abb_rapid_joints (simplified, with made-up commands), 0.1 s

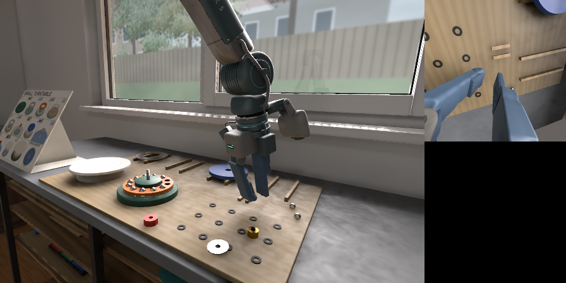R joints 40 32 106 0 28 91, 484 -377 55, 18 -15 -97, 74 -63 24, 22. Torso joints 101. Camera 14 -411 251, 94 30 -19, 31 -95 3
MoveAbsJ [39.6,32.0,106.0,-0.3,28.2,91.4], v10, fine, tool0;
g_MoveTo 22.5;
Set_torso [101.2];

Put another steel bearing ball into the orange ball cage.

MoveAbsJ [43.3,34.5,102.4,-2.5,27.0,95.0], v300, fine, tool0;
